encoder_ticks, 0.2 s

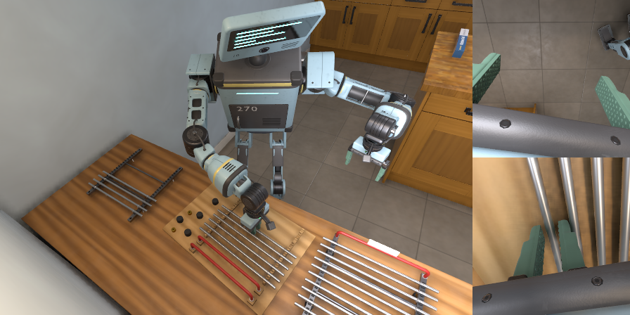R joints 104 0 -95 53 -96 80 -1, 585 5 829, 0 -1 -100, 82 -57 1, 18. L joints 65 71 -28 119 85 -110 -1, 399 402 980, -1 0 -100, -64 -76 1, 110. Torso joints 427. Base. Camera 1102 53 1754, -69 -12 -71, -10 99 -8
3226,2044,967,2649,955,2955,2035,18,2790,2859,1734,3407,3014,800,2038,110,427,0,0,2048

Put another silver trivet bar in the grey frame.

3226,2043,967,2646,956,2955,2033,0,2789,2859,1734,3407,3014,800,2038,110,427,0,0,2048
